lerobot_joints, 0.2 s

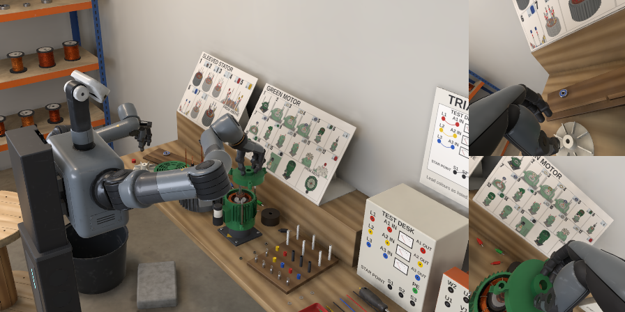R joints 100 81 -88 128 71 -66 74, 565 -146 287, 0 -1 -100, 100 3 0, 28, tips 16 19 123, 25 65 125, 6 62 124, -13 42 56. L joints -15 55 13 124 27 -86 60, 453 506 118, 0 -1 -100, -70 -72 1, 36, tips 17 -20 123, 26 -73 125, 6 -73 125, -13 -40 67. Torso joints 611. Base. Camera -403 -1595 1292, 46 74 -48, 85 -53 0
{"right_j1.pos": 99.8, "right_j2.pos": 80.6, "right_j3.pos": -88.2, "right_j4.pos": 127.8, "right_j5.pos": 71.4, "right_j6.pos": -66.3, "right_j7.pos": 73.5, "right_grip.pos": 29, "right_thumb_x.pos": 16.1, "right_thumb_y.pos": 18.9, "right_thumb_z.pos": 123.4, "right_index_x.pos": 25.1, "right_index_y.pos": 64.7, "right_index_z.pos": 124.8, "right_middle_x.pos": 5.6, "right_middle_y.pos": 62.0, "right_middle_z.pos": 124.3, "right_ring_x.pos": -13.5, "right_ring_y.pos": 42.2, "right_ring_z.pos": 56.4, "left_j1.pos": -15.4, "left_j2.pos": 55.0, "left_j3.pos": 12.6, "left_j4.pos": 123.6, "left_j5.pos": 27.2, "left_j6.pos": -85.7, "left_j7.pos": 59.7, "left_grip.pos": 38, "left_thumb_x.pos": 16.9, "left_thumb_y.pos": -20.3, "left_thumb_z.pos": 123.5, "left_index_x.pos": 25.9, "left_index_y.pos": -73.0, "left_index_z.pos": 124.6, "left_middle_x.pos": 5.6, "left_middle_y.pos": -73.5, "left_middle_z.pos": 124.6, "left_ring_x.pos": -13.1, "left_ring_y.pos": -40.4, "left_ring_z.pos": 66.7, "t1.pos": 610.9, "forward.pos": 0.0, "left.pos": 0.0, "turn_left.pos": 0.0}

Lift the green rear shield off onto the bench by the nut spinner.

{"right_j1.pos": 97.6, "right_j2.pos": 86.2, "right_j3.pos": -87.7, "right_j4.pos": 125.5, "right_j5.pos": 73.2, "right_j6.pos": -63.4, "right_j7.pos": 65.9, "right_grip.pos": 14, "right_thumb_x.pos": 21.5, "right_thumb_y.pos": 57.6, "right_thumb_z.pos": 110.3, "right_index_x.pos": 23.1, "right_index_y.pos": 43.7, "right_index_z.pos": 116.7, "right_middle_x.pos": 5.6, "right_middle_y.pos": 45.2, "right_middle_z.pos": 116.0, "right_ring_x.pos": -13.3, "right_ring_y.pos": 41.4, "right_ring_z.pos": 57.0, "left_j1.pos": -15.4, "left_j2.pos": 55.0, "left_j3.pos": 12.6, "left_j4.pos": 123.6, "left_j5.pos": 27.2, "left_j6.pos": -85.7, "left_j7.pos": 59.6, "left_grip.pos": 38, "left_thumb_x.pos": 17.2, "left_thumb_y.pos": -19.9, "left_thumb_z.pos": 123.5, "left_index_x.pos": 26.0, "left_index_y.pos": -72.2, "left_index_z.pos": 124.5, "left_middle_x.pos": 5.6, "left_middle_y.pos": -73.4, "left_middle_z.pos": 124.5, "left_ring_x.pos": -13.2, "left_ring_y.pos": -40.5, "left_ring_z.pos": 66.2, "t1.pos": 611.0, "forward.pos": 0.0, "left.pos": 0.0, "turn_left.pos": 0.0}
